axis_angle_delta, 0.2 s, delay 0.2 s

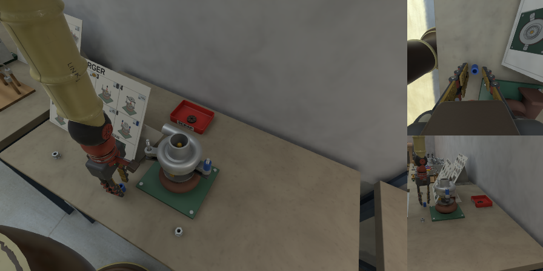R 395 -84 41, 0 0 -100, 97 -25 0, 36. Base. Camera 115 -308 672, 63 -4 -78, 5 -99 9

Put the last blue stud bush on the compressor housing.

position: 0.0 0.0 -0.7; rotation: -0.47 -0.88 0.01 0.5; gripper: 0.0
base: 0.0 0.0 0.0
